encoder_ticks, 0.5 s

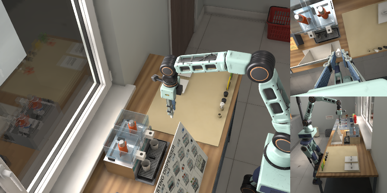R joints 14 23 15 86 -6 72 2, 541 -23 352, -1 0 -100, 1 -100 0, 23. Torso joints 416. Base. Camera 203 910 1583, 30 -59 -75, -93 -36 -8
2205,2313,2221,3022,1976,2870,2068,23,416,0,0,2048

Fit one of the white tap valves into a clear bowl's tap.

2060,2451,2230,2783,1946,2968,2202,0,416,0,0,2048
